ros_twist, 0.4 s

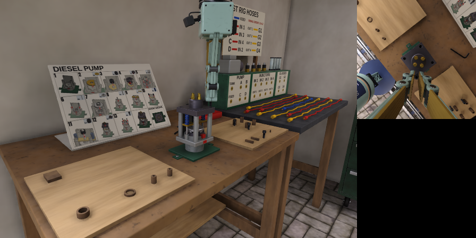R 575 -100 180, 0 0 -100, 73 -69 0, 11. Camera 141 435 283, 71 -65 -26, -68 -74 1

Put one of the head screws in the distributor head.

twist: {linear: {x: 0.002, y: 0.000, z: -0.014}, angular: {x: 0.00, y: 0.00, z: 0.00}}
gripper: {position: 0.000}
